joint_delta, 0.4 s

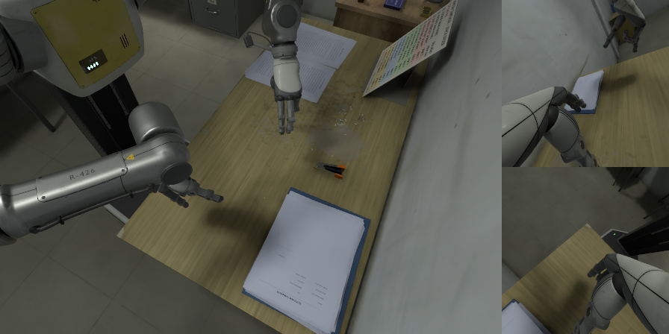R joints 79 59 -75 106 -90 82 46, 569 -163 155, 62 19 -77, -73 -23 -64, 74, tips 9 -10 133, 16 112 134, 7 47 80, -11 44 71. L joints 112 70 -136 125 21 -12 85, 580 171 163, 4 -5 -100, -71 70 -6, 104, tips 9 10 133, 26 -113 135, 7 -113 136, -11 -44 72. Torso joints 640. Base. Camera 829 -322 761, -30 43 -85, 82 57 0

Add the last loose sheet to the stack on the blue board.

done
